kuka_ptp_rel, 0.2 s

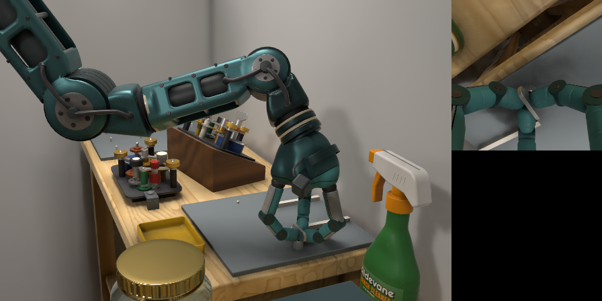R joints 0 26 81 -26 -76 -139, 575 -51 22, 0 0 -100, -74 67 0, 6, tips 0 -11 137, 11 6 138, -9 5 138. Torso joints 666. Base. Camera 458 -701 379, 1 95 -32, 100 -1 1

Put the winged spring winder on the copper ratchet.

GRIP(3.7)
SET_thumb({thumb_x 0.0, thumb_y 2.8, thumb_z -0.6})
SET_index({index_x -2.1, index_y -1.1, index_z -0.3})
SET_middle({middle_x -2.7, middle_y 1.2, middle_z -1.2})
